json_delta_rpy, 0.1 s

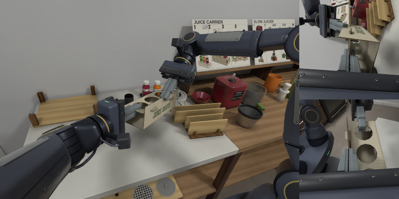R 429 -42 289, -36 76 -55, 92 39 -8, 1. L 430 62 276, 37 -92 -16, -17 10 -98, 1. Base. Camera 91 246 569, 69 -46 -56, -53 -84 5

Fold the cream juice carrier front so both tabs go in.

{"right": {"position": {"x": 0.9, "y": 0.6, "z": -0.6}, "rotation": {"roll": -0.2, "pitch": 0.5, "yaw": 0.0}, "grip": 0.00}, "left": {"position": {"x": -1.7, "y": -0.7, "z": 0.6}, "rotation": {"roll": 0.3, "pitch": -0.4, "yaw": -0.1}, "grip": 0.00}}
